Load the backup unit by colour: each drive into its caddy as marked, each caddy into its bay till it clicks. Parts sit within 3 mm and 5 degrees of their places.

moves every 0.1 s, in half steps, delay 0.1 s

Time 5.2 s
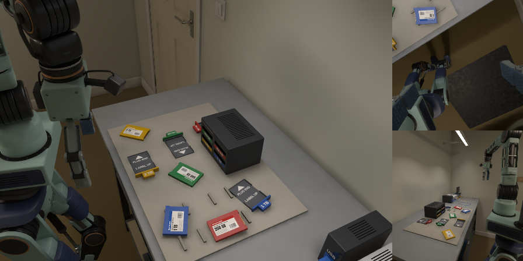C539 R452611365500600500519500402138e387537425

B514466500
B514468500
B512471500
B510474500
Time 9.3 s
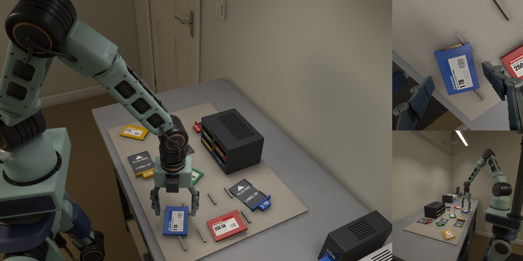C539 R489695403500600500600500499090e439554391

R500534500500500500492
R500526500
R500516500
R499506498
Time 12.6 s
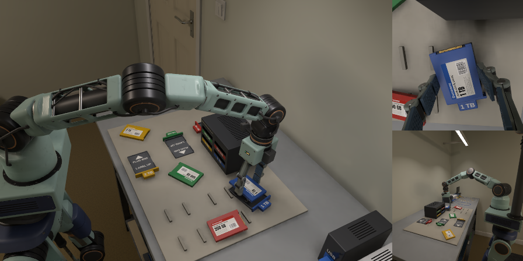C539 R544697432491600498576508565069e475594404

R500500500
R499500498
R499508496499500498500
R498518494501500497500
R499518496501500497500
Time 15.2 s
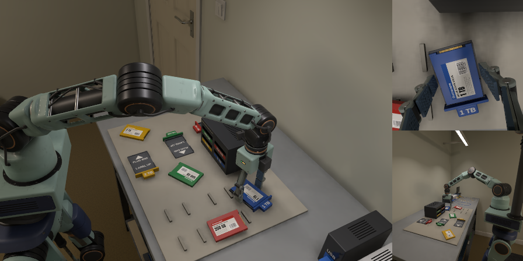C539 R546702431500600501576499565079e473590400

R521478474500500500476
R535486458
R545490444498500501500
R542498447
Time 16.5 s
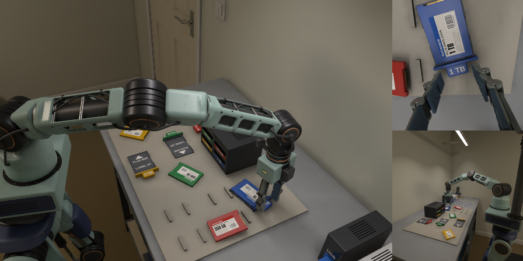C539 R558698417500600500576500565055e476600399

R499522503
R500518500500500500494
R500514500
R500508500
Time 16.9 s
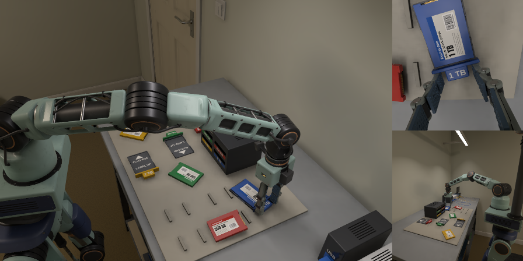C539 R557702417500600500576500565049e477602399

hold
hold
R500500500500500500481
hold
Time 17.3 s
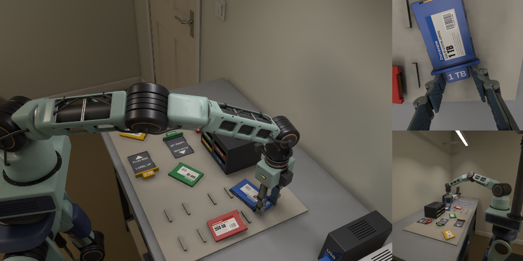C539 R557703417500600500576500565047e477602399

hold
hold
hold
hold
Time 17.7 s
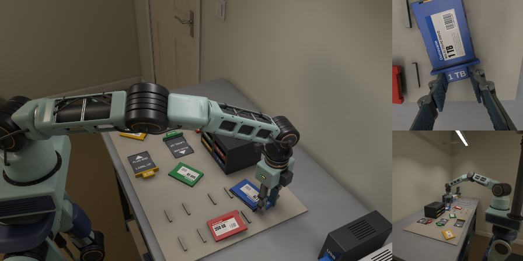C539 R557703417500600500576500565039e477602399

hold
hold
R500484500
R494466500500504500500e491478490
R466458500500518500500
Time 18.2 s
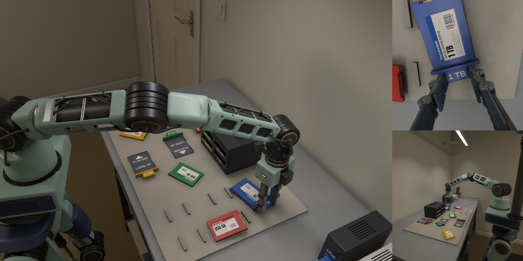C539 R557700417500600500577500564039e476600398

R436462497500536500500
R409476497503550501500
R391490494503560503500
R385496494501562504500
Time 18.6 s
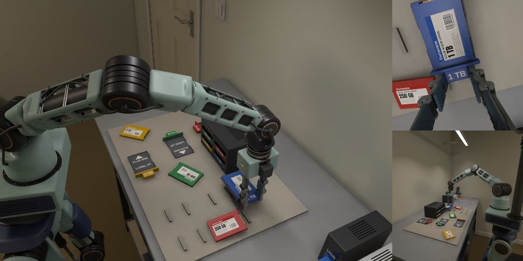C539 R539694416501600500594499533039e466580393

R386496496501564504500
R389496501501564504500
R392498504501562504500
R398498515501562504500
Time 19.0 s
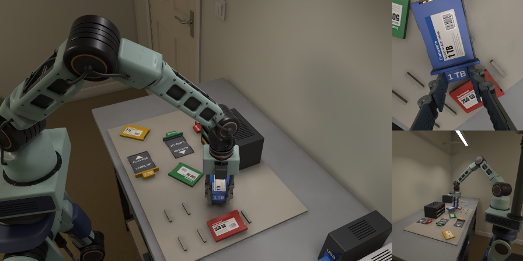C539 R514694416501600500599499485039e453563396

R407496529501564504500
R418496547501564504500
R430496564501564502500
R442496583499564503500
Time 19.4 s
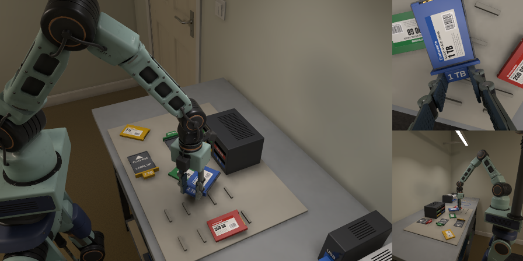C539 R496693425501600500580500440039e444554407

R456496593501562502500
R474498586501550502500
R492498569503538501500
R505498542503520501500
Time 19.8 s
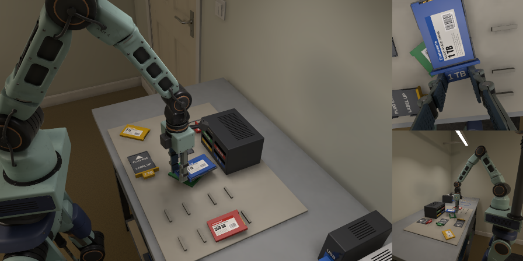C539 R489692444500600500552500414039e442552420

R512500517
hold
hold
R500498500
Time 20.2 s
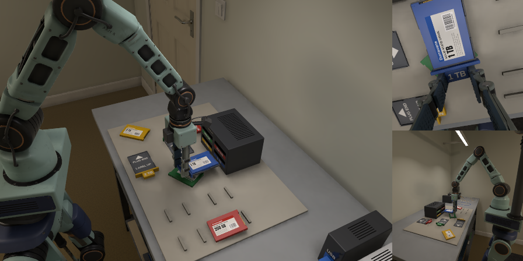C539 R491692446499600500550501413039e443553421

hold
hold
R508498498
R514496498e506504492
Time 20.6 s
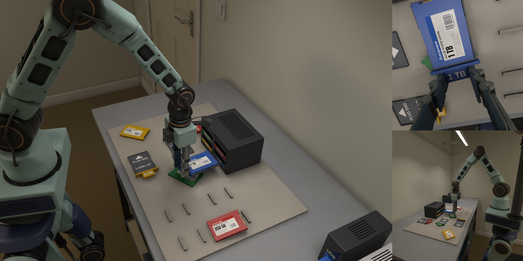C539 R491692446499600500550501413039e443553421

R515496500e506504494
R511498503499500498500e506504500
R510500505
R510500505
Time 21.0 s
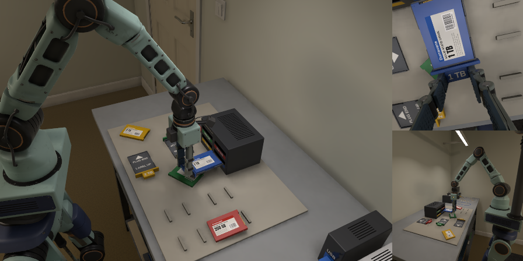C539 R494692446500600500550500413039e445554420

R506502500
R505504496
R506502500
R508500504500502500500
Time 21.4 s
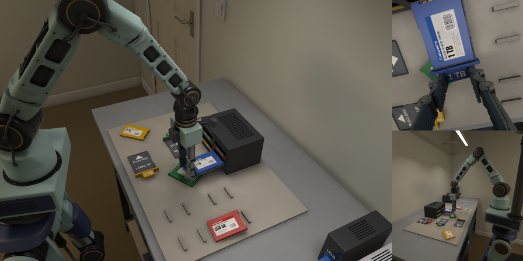C539 R496692446500600500550500413039e446555420

R507498508500504500500
R509500510499506498500
R507500508
R503498503500502500500
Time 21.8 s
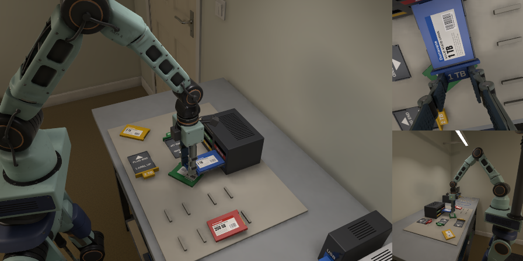C539 R497692448500600499548499412039e447555422

R500498500
hold
R503500501
R512500511500504500500
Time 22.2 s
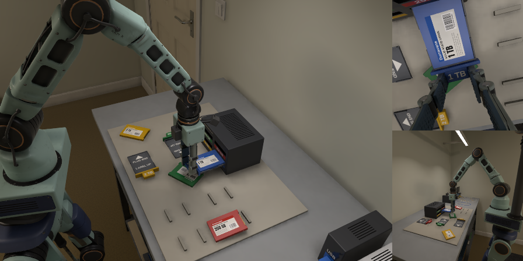C539 R497692448500600499547500412039e447555422

R526500521499506498500
R542500527
R555498529
R561500529
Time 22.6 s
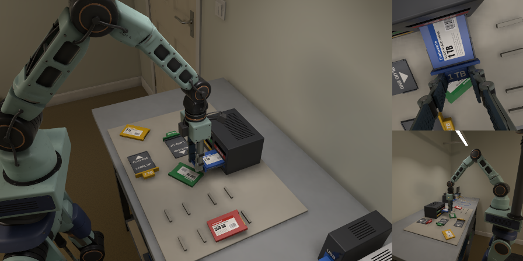C539 R506692454500600499545499411039e451560425

R559500528
R548500525
R538498520
R528498514
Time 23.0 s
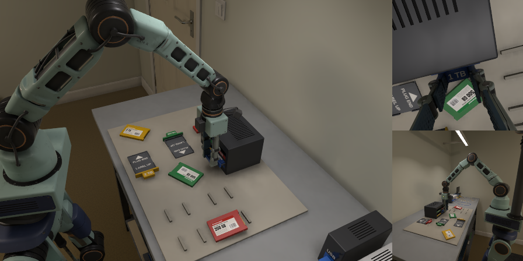C539 R517692459500600499545499411039e457566428

R520500510
R515500508
R518498509
hold
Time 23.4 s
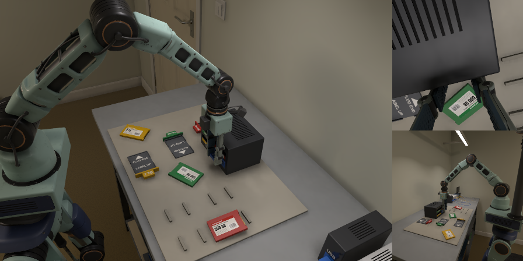C539 R518692460499600498545499411039e459568428

R515498508501500497500
hold
hold
R506498505
R498500501501500497512
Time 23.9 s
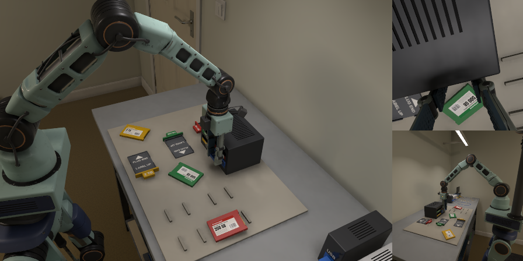C539 R518692460499600498545499411039e459568428

hold
R496500499
hold
hold
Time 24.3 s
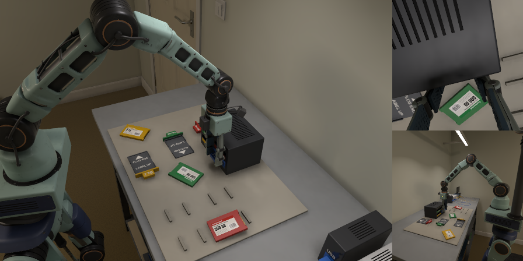C539 R518692460500600499545499411051e458567428

hold
R480490490500500500504
R461482475502500499539
R452486448503504495500
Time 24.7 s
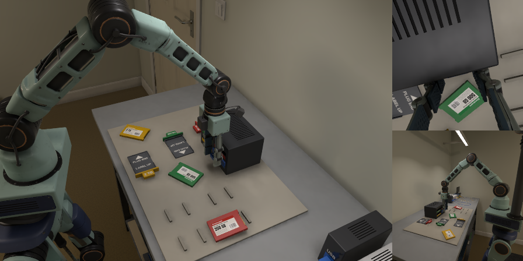C539 R514690457500600499545499411062e455563426

R461500424504506492500
R484508402506506492500
R508508391505506494500
R520508383503506495500
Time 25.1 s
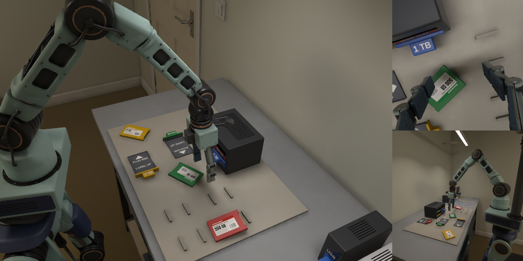C539 R510691437506600503541500409090e449557415

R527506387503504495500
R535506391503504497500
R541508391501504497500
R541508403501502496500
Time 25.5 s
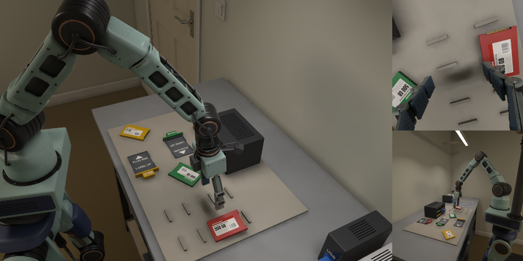C539 R517693413509599505538501407090e451560401

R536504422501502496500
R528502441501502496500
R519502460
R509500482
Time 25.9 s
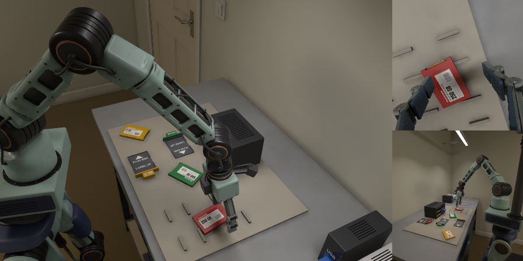C539 R524693399512599506537501407090e452563393

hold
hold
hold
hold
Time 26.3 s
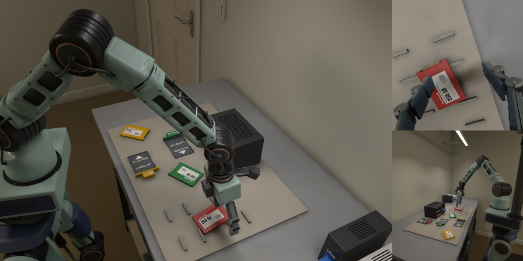C539 R524693399512599506537501407090e452563393

R490502507498494501500
R480502517496488501500
R470502526496482501500
R465504528497478503500
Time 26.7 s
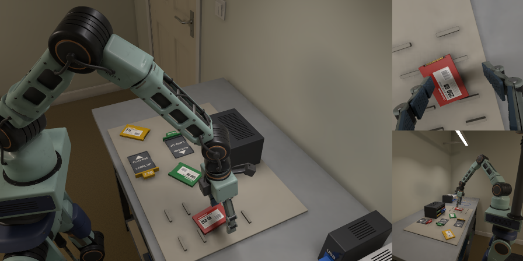C539 R520694402511599505545499410090e451561395

R466514525497480503500
R475524520497484503500
R490530514
R499532504498498501492
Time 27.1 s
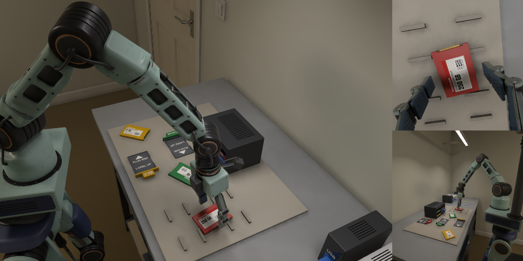C539 R515698406509600504555498416090e452562397

R501526502500500500500
R501514502
R500506500
hold
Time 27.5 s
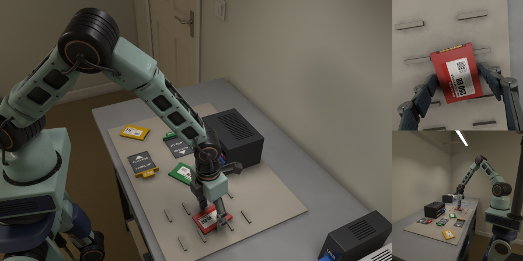C539 R515702406509600504555498416082e454564397

hold
R499500498500500500478
hold
R500500500
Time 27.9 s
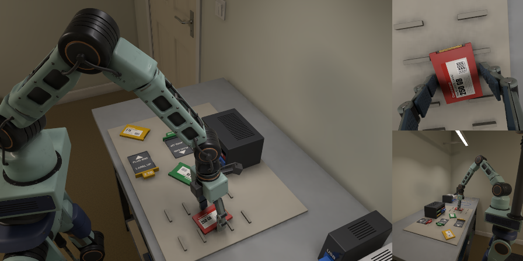C539 R515702406509600504555498416073e454564397

hold
hold
hold
hold
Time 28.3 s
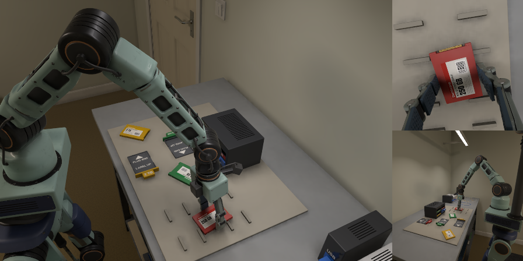C539 R515702406509600504555498416069e454564397

hold
R500484500
R499466503e480484498
R490460522496500501500e477476514
R481466546494502502500e480472536
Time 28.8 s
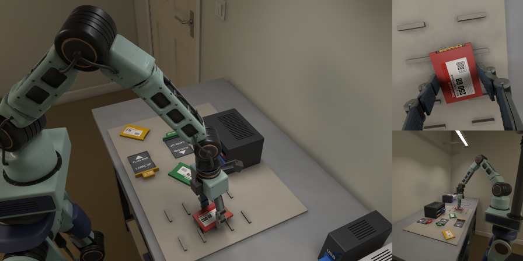C539 R515698407509600503555498416069e451561398

R471480576e486474555
R463492596498502501500e488480562
R457500604498502501500
R456500606
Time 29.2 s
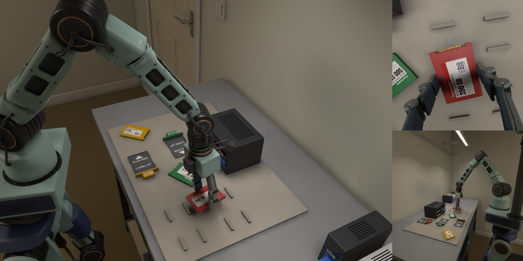C539 R508694424508600500553496415069e448556411

R457500604501502502500
R458500606
R458500606501502502500
R457500604
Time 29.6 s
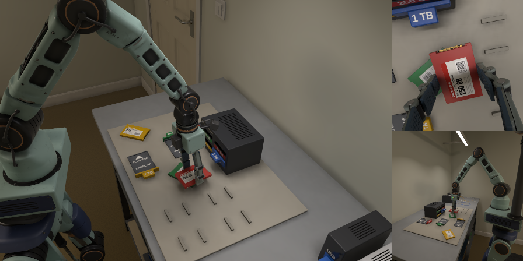C539 R498694448508600499552496415069e445554425

R457500604500502500500
R457500604500502500500
R460500605
R460500607501502502500
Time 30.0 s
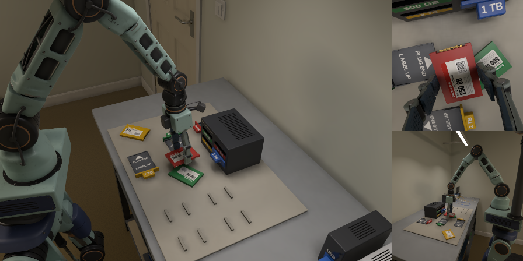C539 R488694471508600499551495414069e441555439

R473500609
R491500612500502500500
R520500605498504501500
R548500594
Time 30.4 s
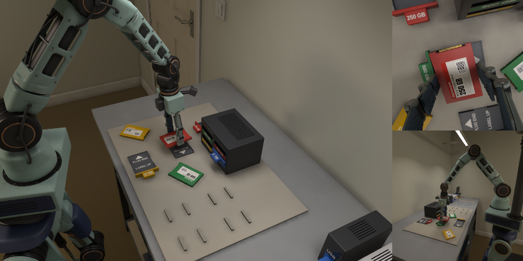C539 R484694495507600497549494413069e441561452

R575500577500504500500
R593500563
R602498556502502499500
R602500550501502497500
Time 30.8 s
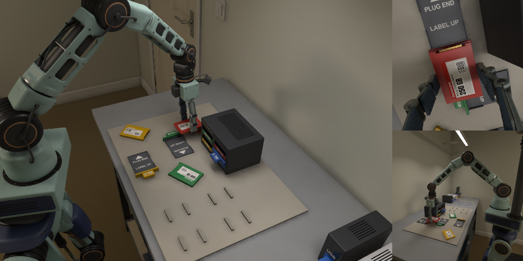C539 R501694511506600496547493412069e451576460

R591502543501504497500
R572506534
R544510520
R518514509499500498500
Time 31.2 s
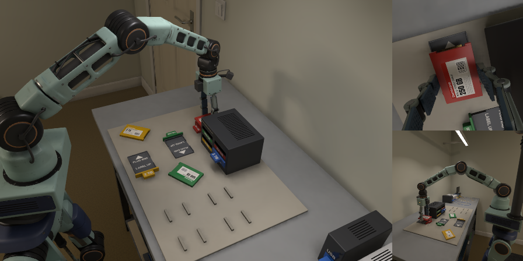C539 R518695520506600496545494411069e458591466

R505510503
hold
hold
hold
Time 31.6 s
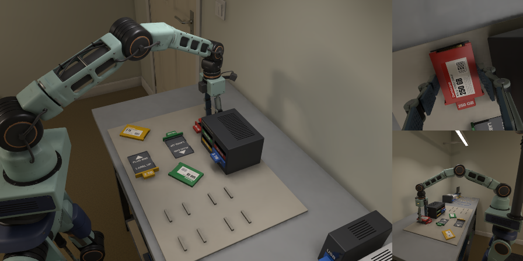C539 R520697520506600495545493411069e458593466

hold
R502508499499500498500
R502516499
R500518500
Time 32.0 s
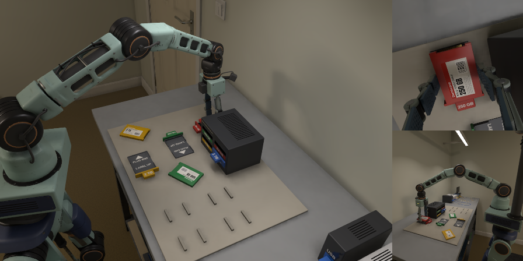C539 R520699520507600495545492411069e458593467

R499514498
R494508495
R492506496
R495504497498500501500
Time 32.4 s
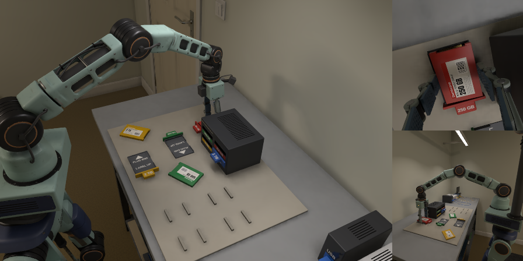C539 R519701520507600495545492411069e458593467

R498504501495500504500
R497502505497500505500
R496504508501500504500
R499504503508500504500
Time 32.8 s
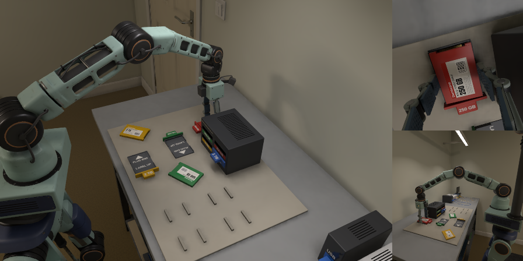C539 R518702520505600493545492411069e459596468

R502506499513500507500
R501504497510500505500
R500502500505500503500
hold
